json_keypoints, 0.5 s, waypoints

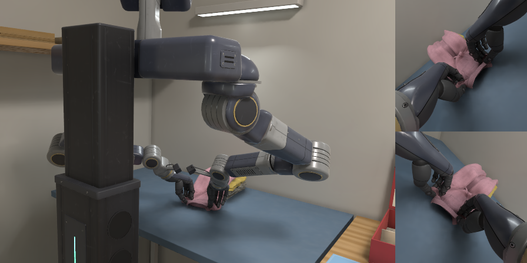R 433 81 15, 4 17 -98, 85 52 13, 0, tips 17 46 120, 20 61 124, 4 60 123, -13 59 122, -28 62 109. L 407 182 14, 11 -11 -99, -98 13 -13, 1, tips 17 -46 120, 22 -61 125, 4 -62 123, -12 -60 122, -28 -62 110. Base. Camera -547 -612 484, 78 61 -16, 62 -78 4
{"right": {"points": [427.9, 60.7, 133.4, 424.8, 75.9, 14.0, 441.7, 86.2, 16.6], "thumb": [16.9, 46.1, 119.9], "index": [20.4, 60.6, 124.3], "middle": [4.0, 60.0, 123.4], "ring": [-12.6, 59.4, 121.5], "little": [-28.0, 61.5, 109.1]}, "left": {"points": [393.3, 195.6, 132.7, 396.7, 183.2, 12.9, 417.3, 180.5, 15.6], "thumb": [17.5, -45.6, 119.9], "index": [21.6, -61.3, 124.7], "middle": [4.3, -61.8, 123.1], "ring": [-12.3, -59.6, 121.6], "little": [-27.8, -61.8, 109.5]}, "base": [0.0, 0.0, 0.000]}

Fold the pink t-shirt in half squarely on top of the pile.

{"right": {"points": [431.0, 61.5, 130.1, 427.2, 76.3, 10.7, 444.1, 86.7, 13.1], "thumb": [19.5, 69.0, 108.3], "index": [19.8, 42.3, 117.7], "middle": [4.8, 51.3, 121.5], "ring": [-12.6, 56.2, 121.6], "little": [-28.0, 57.9, 109.1]}, "left": {"points": [397.1, 196.8, 128.9, 399.9, 184.5, 9.1, 419.6, 182.0, 11.5], "thumb": [19.1, -68.5, 108.3], "index": [19.9, -41.0, 117.2], "middle": [4.1, -53.3, 121.5], "ring": [-12.3, -56.2, 121.5], "little": [-27.8, -58.8, 109.5]}}
